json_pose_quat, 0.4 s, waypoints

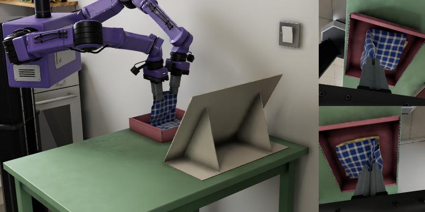R 496 17 140, 3 13 -99, -81 58 5, 5. L 545 85 149, -14 -11 -98, 81 -58 -5, 3. Base. Camera 968 -1889 685, -23 93 -28, 97 23 -3
{"right": {"position": [0.496, 0.017, 0.140], "rotation": [0.041, -0.455, 0.888, 0.051], "gripper": 0.005}, "left": {"position": [0.545, 0.085, 0.149], "rotation": [0.017, 0.884, 0.457, -0.090], "gripper": 0.003}, "base": [0.000, 0.000, 0.000]}

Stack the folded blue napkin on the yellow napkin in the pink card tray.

{"right": {"position": [0.543, -0.015, 0.096], "rotation": [0.025, -0.474, 0.876, 0.079], "gripper": 0.000}, "left": {"position": [0.589, 0.055, 0.104], "rotation": [-0.009, 0.871, 0.481, -0.101], "gripper": 0.000}}
